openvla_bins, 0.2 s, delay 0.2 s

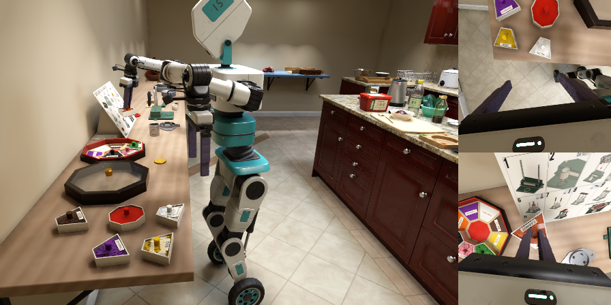R -576 -261 1675, -24 88 40, 18 -37 91, 17. L -93 30 902, -4 93 37, -35 -36 87, 128. Base. Camera 587, 4 -93 -37

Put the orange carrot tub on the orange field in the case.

123 145 84 130 112 121 23 128 128 128 128 128 128 255 128 128 128
